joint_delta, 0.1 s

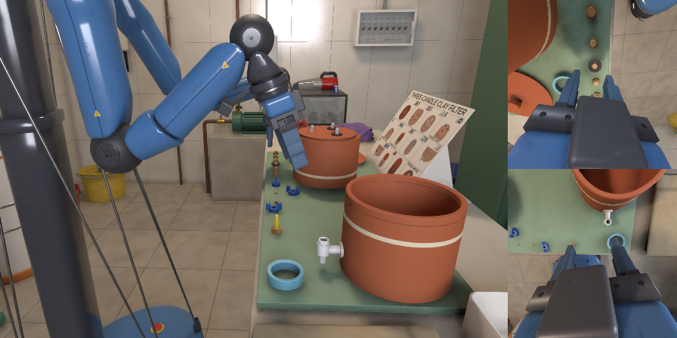R joints 15 -2 136 1 -113 -9, 425 -301 1028, 34 -7 -94, -9 -100 4, 62. L joints 3 19 85 0 -105 -124, 551 240 900, 0 -1 -100, -86 51 0, 44. Torso joints 744. Base. Camera 216 -897 1223, 20 92 -33, 98 -22 -1

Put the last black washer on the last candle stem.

R500501499500501500500 L505488480499534495500 B500500500
